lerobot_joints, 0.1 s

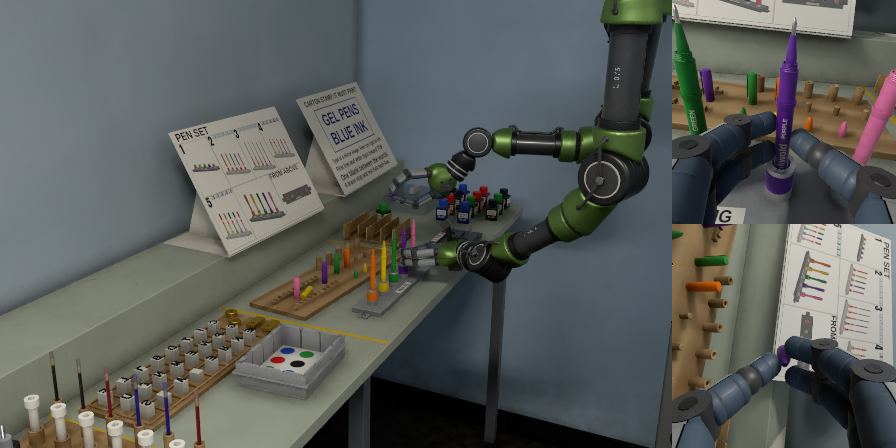R joints -16 -3 94 8 -56 -20, 599 -21 1040, 83 51 -25, 19 18 97, 2, tips 0 -11 145, 12 9 147, -12 7 146. L joints -17 -8 61 -43 36 130, 529 78 924, 98 -1 -17, -1 -100 0, 7, tips 0 12 146, 12 -13 147, -12 -12 147. Torso joints 831. Base. Camera -95 1711 1545, 42 -85 -30, -90 -44 0
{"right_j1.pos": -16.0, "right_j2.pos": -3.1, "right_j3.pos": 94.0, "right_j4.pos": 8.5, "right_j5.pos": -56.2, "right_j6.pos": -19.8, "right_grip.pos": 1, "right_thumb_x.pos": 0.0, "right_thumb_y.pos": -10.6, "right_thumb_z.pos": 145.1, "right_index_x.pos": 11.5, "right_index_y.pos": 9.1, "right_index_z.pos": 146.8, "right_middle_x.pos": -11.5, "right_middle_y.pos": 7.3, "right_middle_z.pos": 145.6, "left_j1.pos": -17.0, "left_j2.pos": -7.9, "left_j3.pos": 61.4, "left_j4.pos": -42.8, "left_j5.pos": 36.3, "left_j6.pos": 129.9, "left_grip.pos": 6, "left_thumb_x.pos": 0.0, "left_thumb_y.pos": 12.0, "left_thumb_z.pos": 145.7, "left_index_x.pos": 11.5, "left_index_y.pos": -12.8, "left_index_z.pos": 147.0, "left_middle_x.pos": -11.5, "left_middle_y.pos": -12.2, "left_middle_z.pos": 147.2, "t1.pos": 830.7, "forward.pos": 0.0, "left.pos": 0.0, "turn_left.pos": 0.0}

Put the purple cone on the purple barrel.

{"right_j1.pos": -14.7, "right_j2.pos": -1.1, "right_j3.pos": 95.4, "right_j4.pos": 4.1, "right_j5.pos": -57.6, "right_j6.pos": -55.3, "right_grip.pos": 0, "right_thumb_x.pos": 0.0, "right_thumb_y.pos": -8.8, "right_thumb_z.pos": 144.5, "right_index_x.pos": 11.5, "right_index_y.pos": 6.1, "right_index_z.pos": 145.7, "right_middle_x.pos": -11.5, "right_middle_y.pos": 7.2, "right_middle_z.pos": 145.5, "left_j1.pos": -17.0, "left_j2.pos": -7.9, "left_j3.pos": 61.4, "left_j4.pos": -42.8, "left_j5.pos": 36.3, "left_j6.pos": 129.9, "left_grip.pos": 0, "left_thumb_x.pos": 0.0, "left_thumb_y.pos": 9.4, "left_thumb_z.pos": 145.4, "left_index_x.pos": 11.5, "left_index_y.pos": -11.0, "left_index_z.pos": 146.7, "left_middle_x.pos": -11.5, "left_middle_y.pos": -10.0, "left_middle_z.pos": 146.4, "t1.pos": 830.7, "forward.pos": 0.0, "left.pos": 0.0, "turn_left.pos": 0.0}
